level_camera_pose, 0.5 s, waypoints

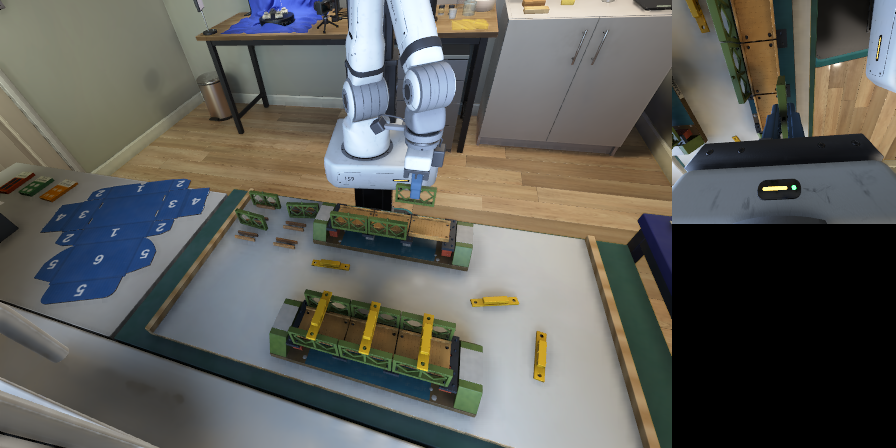R 131 454 526, -1 100 0, 31 1 95, 9. Camera 599, -7 72 70, 100 10 0
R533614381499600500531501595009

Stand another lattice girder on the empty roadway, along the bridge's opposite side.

R543620380501600500530500595000
